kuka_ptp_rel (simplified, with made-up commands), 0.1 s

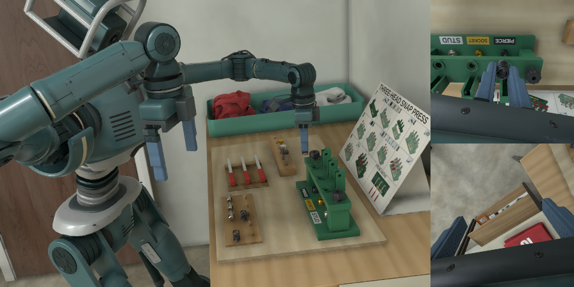R joints 129 57 -100 108 -63 105 -127, 383 -260 410, 0 0 -100, 0 100 0, 110. L joints 80 54 -78 95 85 -94 52, 485 291 197, -1 -1 -100, -20 98 0, 18. Torso joints 422. Base. Camera 763 -889 735, -40 83 -39, 92 38 -12

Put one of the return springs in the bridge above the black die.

L: PTP_REL {A1 -0.36, A2 -0.50, A3 0.24, A4 -1.68, A5 -0.45, A6 0.03, A7 2.07}
L: GRIP(0.0)
